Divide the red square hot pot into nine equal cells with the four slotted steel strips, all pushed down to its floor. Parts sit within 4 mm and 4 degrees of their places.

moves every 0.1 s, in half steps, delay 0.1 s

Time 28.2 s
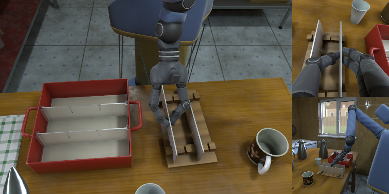C554 R518661346502576435400496492000t500490676i515510678m485510677e454509381

R502488502
R502476502
R502450502
R502422502e459452545
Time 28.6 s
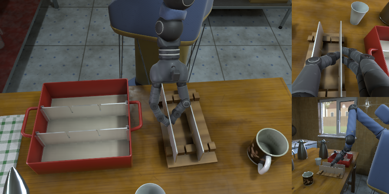C554 R518656346502576435400496492000t500490676i515509677m485510678e451506384

R502406502e451444556
R498408502e445450557
R482424499502500500500e434464549
R460442497502502500500e421476541
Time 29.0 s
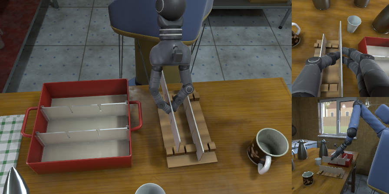C554 R517638346502576435400496492000t500490676i515509677m485510678e441495395

R429466497504502501500e402494533
R405486499504502501500e385510530
R391498498504504501500e377518528
R389500498504504503500e375524530
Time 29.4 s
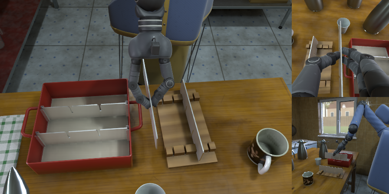C554 R498635345501578437400496494000t500490676i515509677m485510678e418495402

R389504498506504503500e374530534
R391508498506504503500e377534539
R401506498504504503500e389534541
R419504499504504501500e409532540
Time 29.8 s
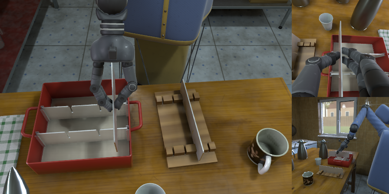C554 R474637344499580440400495496000t500490676i515509677m485510678e392502410

R449502501
R475498502
R494496501
hold
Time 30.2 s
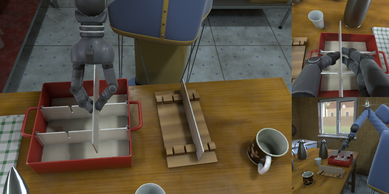C554 R466638344498581441400496497000t500490676i515509677m485510678e384505414

R504496503500502502500
R502496502
hold
hold
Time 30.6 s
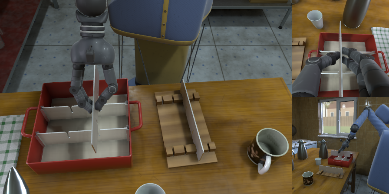C554 R466638344497580441400495498000t500490676i515509677m485510678e385504414

hold
R503502505500500502500
R505510507499500504500
R505514507
